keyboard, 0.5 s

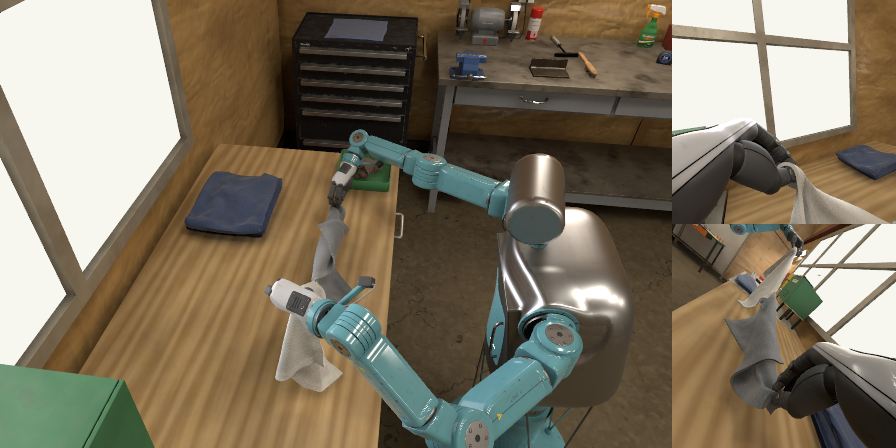R 14 1050 1371, -18 95 -25, -53 -30 -79, 0, tips 16 42 123, 21 55 125, 4 57 125. L -86 739 680, -14 70 70, 92 36 -17, 0, tips 17 -40 124, 22 -55 125, 6 -56 124. Base. Camera 1979, 0 64 77, 100 -1 0

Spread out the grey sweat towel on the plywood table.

L> a2 r5 s11
